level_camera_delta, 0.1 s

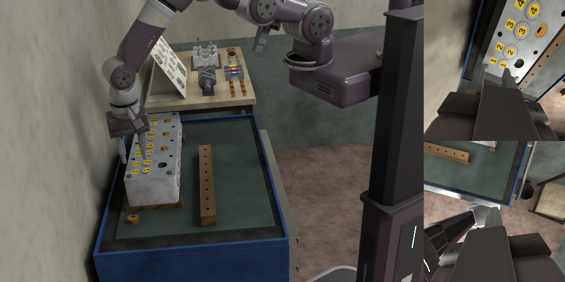R 111 463 1430, -36 92 -18, -45 0 89, 0. L -240 569 986, -2 100 7, 96 0 27, 40. Base. Camera 736, -4 48 87, 100 8 0

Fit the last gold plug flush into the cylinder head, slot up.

R500500500 L492510450501496501500
